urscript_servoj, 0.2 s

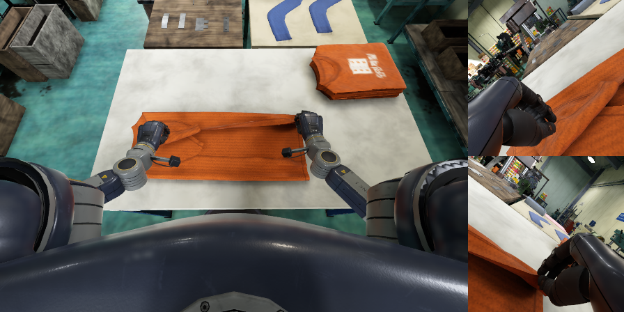R joints 107 43 -137 104 -52 -27 91, 463 -248 843, 55 0 -84, 84 1 55, 0, tips 15 47 121, 20 59 126, 4 55 125, -12 50 122, -28 52 109. L joints 99 61 -144 118 -38 -42 94, 402 251 861, 41 0 -91, -91 0 -41, 0, tips 14 -43 125, 21 -54 126, 4 -52 126, -13 -50 122, -28 -52 109. Torso joints 617. Base. Head 0 69. Camera 88 0 1452, 36 0 -93, 0 -100 0
servoj([1.8608, 0.7568, -2.3867, 1.8180, -0.9041, -0.4778, 1.5836]) # right
rq_move(255) # right
set_thumb([0.015, 0.047, 0.121]) # right
set_index([0.020, 0.059, 0.126]) # right
set_middle([0.004, 0.055, 0.125]) # right
set_ring([-0.012, 0.050, 0.122]) # right
set_little([-0.028, 0.052, 0.109]) # right
servoj([1.7344, 1.0682, -2.5085, 2.0605, -0.6662, -0.7275, 1.6334]) # left
rq_move(255) # left
set_thumb([0.014, -0.043, 0.125]) # left
set_index([0.021, -0.054, 0.126]) # left
set_middle([0.004, -0.052, 0.126]) # left
set_ring([-0.013, -0.050, 0.122]) # left
set_little([-0.028, -0.052, 0.109]) # left
set_torso([0.617])
set_base([0.000, 0.000, 0.0000])
set_head([0.0004, 1.1999])

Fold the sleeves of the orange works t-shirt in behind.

servoj([1.8576, 0.7626, -2.4042, 1.8053, -0.9782, -0.4853, 1.6606]) # right
set_thumb([0.019, 0.067, 0.111]) # right
set_index([0.020, 0.039, 0.118]) # right
set_middle([0.004, 0.048, 0.122]) # right
set_ring([-0.012, 0.051, 0.122]) # right
servoj([1.7341, 1.0644, -2.5313, 2.0420, -0.7082, -0.7284, 1.6721]) # left
set_thumb([0.015, -0.047, 0.123]) # left
set_index([0.021, -0.051, 0.124]) # left
set_middle([0.004, -0.052, 0.125]) # left
